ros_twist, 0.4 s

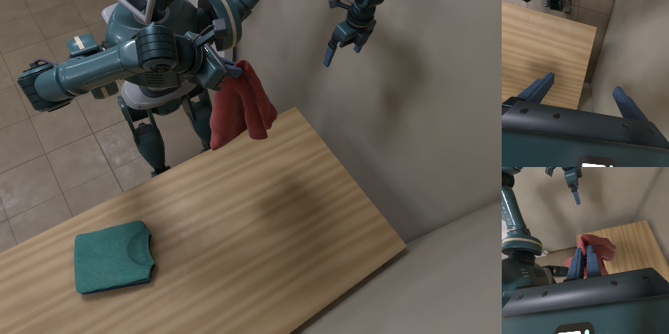R 417 36 1436, -3 75 -66, 100 3 -1, 7. L 389 443 1257, 0 0 -100, 0 100 0, 110. Base. Camera 846 -243 2010, -33 29 -90, 53 85 8

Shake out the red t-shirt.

right_twist: {linear: {x: 0.001, y: 0.003, z: 0.018}, angular: {x: 0.03, y: 0.00, z: -0.04}}
right_gripper: {position: 0.007}
left_twist: {linear: {x: 0.000, y: 0.000, z: 0.000}, angular: {x: 0.00, y: 0.00, z: 0.00}}
left_gripper: {position: 0.110}
cmd_vel: {linear: {x: 0.000, y: 0.000}, angular: {z: 0.000}}
